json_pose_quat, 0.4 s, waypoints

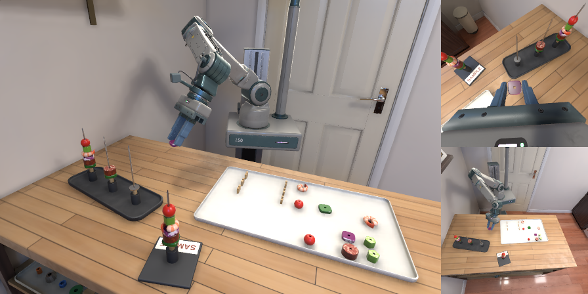R 616 -253 187, 35 -45 -82, -79 -61 0, 32. Camera 1259 -88 471, -90 -5 -42, -7 100 3
{"arm": {"position": [0.616, -0.253, 0.187], "rotation": [0.131, 0.857, -0.420, 0.269], "gripper": 0.032}}

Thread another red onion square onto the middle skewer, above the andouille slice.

{"arm": {"position": [0.613, -0.359, 0.207], "rotation": [0.144, 0.835, -0.459, 0.265], "gripper": 0.031}}
